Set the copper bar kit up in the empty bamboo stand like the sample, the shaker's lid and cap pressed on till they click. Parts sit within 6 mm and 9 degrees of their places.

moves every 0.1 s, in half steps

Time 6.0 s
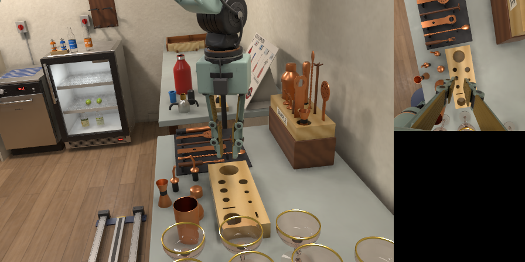C525 R511609455499600500597501477028e441459387

R540500456499510497500 B500500522
R540500456499510497500 B500500523
R540498454500510500500 B500500524
R540500454500510500500 B500500524
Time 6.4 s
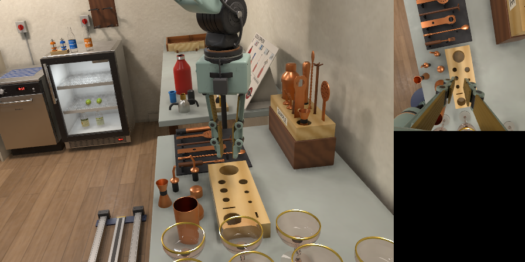C525 R511609455499600500597501477028e441459387

R541500453498508499500 B500500524
R541500453498508499500 B500500524
R543500453498510499500 B500500525
R544500451499510497500 B500500525
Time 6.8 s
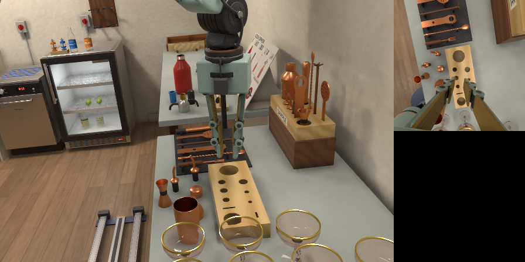C525 R511609455499600500597501477028e441459388

R544500451499510497500 B500500525
R542500451500510500500 B500500525
R543500453500510500500 B500500525
R543500453498510499500 B500500525
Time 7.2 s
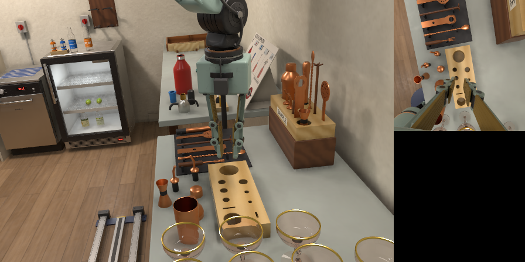C525 R511609455499600500597501477028e441458388

R541500453499510497500 B500500524
R542500451499510497500 B500500524
R541500453498510499500 B500500524
R540502454498510499500 B500500524
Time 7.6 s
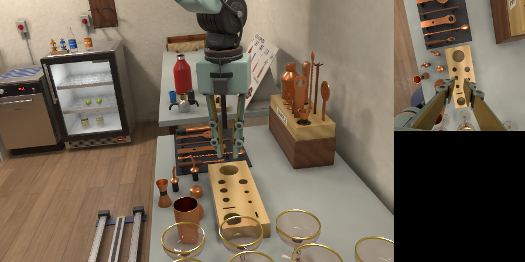C525 R511610455499600500597501477028e440458388

R540500456498510499500 B500500523
R538498456501508498500 B500500523
R540500456501508498500 B500500523
R537500458498508499500 B500500522
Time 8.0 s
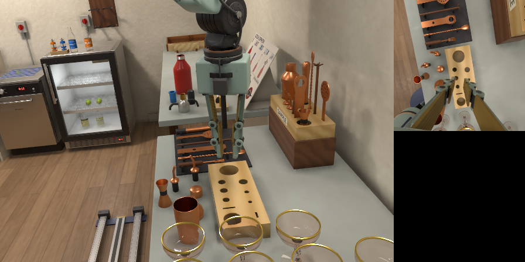C525 R511609455500600500597500477028e440458388

R537500460498508499500 B500500521
R534500463498508499500 B500500520
R534500463500508500500 B500500519
R533502465500508500500 B500500518
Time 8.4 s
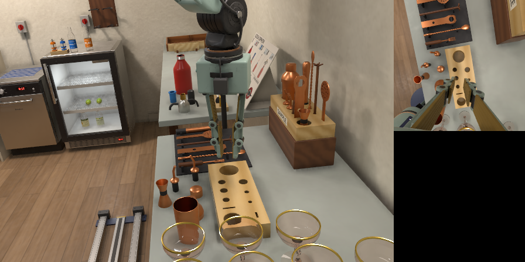C525 R511609455499600500597501477028e440458389

R531500464499508497500 B500500518
R527498469499506497500 B500500517
R527500471498506499500 B500500516
R526502473500506500500 B500500514
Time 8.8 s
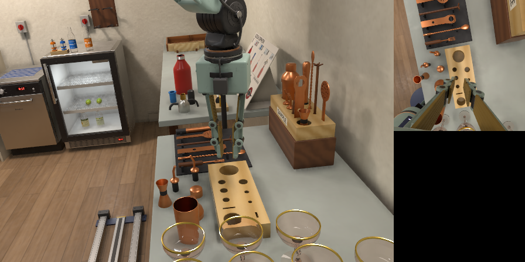C525 R511609455500600500597500477028e440458389

R523500474500506500500 B500500514
R521498475 B500500513
R520500479498504499500 B500500511
R517500480498506499500 B500500510
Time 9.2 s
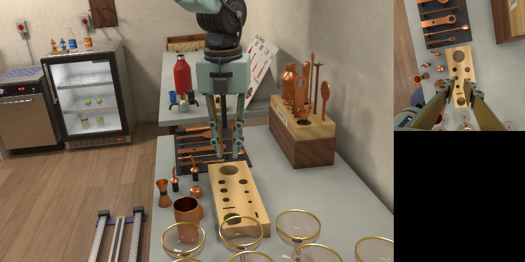C525 R511609455500600500597500477028e440458389

R516500482 B500500509
R513500485501502498500 B500500508
R512500489501502498500 B500500507
R508500490500502500500 B500500505
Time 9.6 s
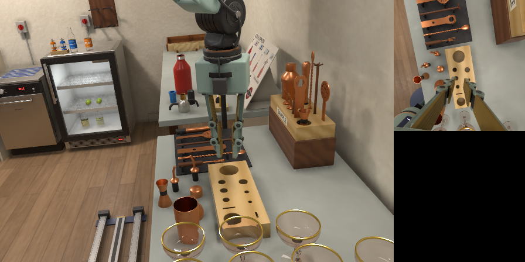C525 R511609456500600500597500478028e439458389

R507500492 B500500504
R506500494500502500500
B500500501
hold
hold
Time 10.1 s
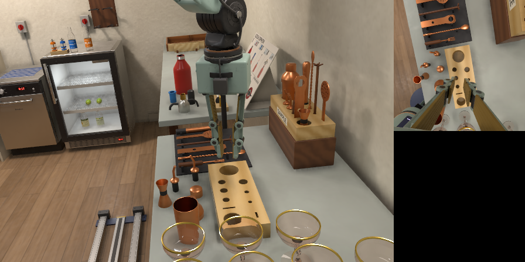C525 R511609455500600500597500477028e439458389

R490502505500492500500
R473506510500480500500
R451512520500462500500
R432518528500446500500
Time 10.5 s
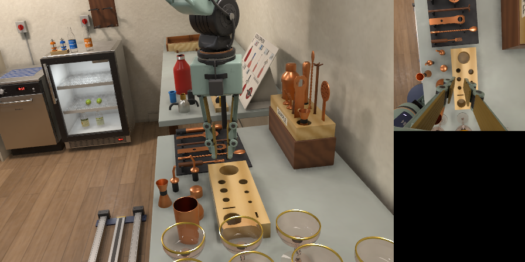C525 R506611457500600500600500493028e437458390

R414522537500434500500
R405524538500428500500
R407524539500426500500
R412524536501430503500
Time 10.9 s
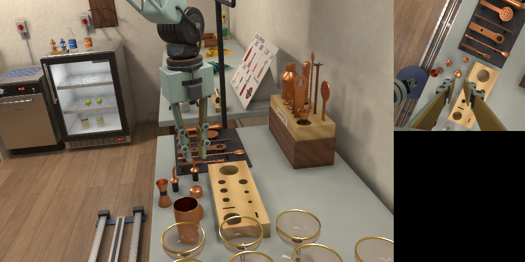C525 R486616466502600499590499544028e428456395

R422522531501440504500
R439518524501452504500
R461512516501468503500
R478508509501482503500
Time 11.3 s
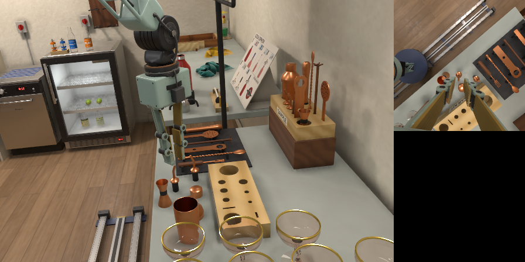C525 R473620471502600499568499574028e423456398

R490504505501492504500
hold
R500500500501500503500
hold
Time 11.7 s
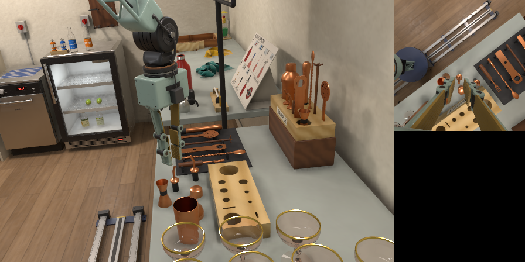C525 R471620472500600500565500576028e423457399

R500502500502500501495
R500510500
R500520500500498500500
R499534502500496500500
